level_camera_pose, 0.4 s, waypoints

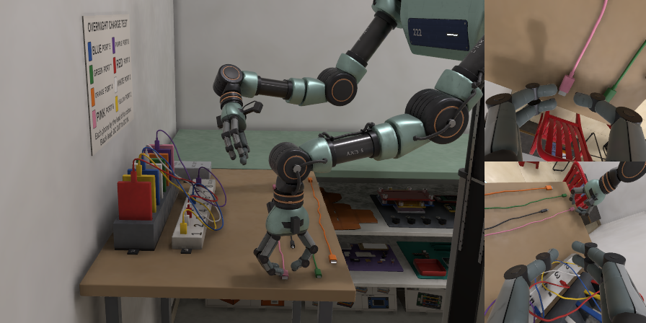R -2 351 1293, 15 69 -71, -41 -61 -68, 20, tips 0 -19 146, 12 18 147, -12 18 147. L 96 521 1008, 0 100 0, 94 0 34, 22, tips 0 20 129, 12 -19 131, -12 -19 131. Base. Camera 1398, 0 27 96, 100 -1 0
R499588573515569429459439432020t500500500i500500500m500500500 L524630502500600500594500534022t500500500i500500500m500500500 B500500500

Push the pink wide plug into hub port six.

R500588573515569429459439432019 L524635502500600500595500532022
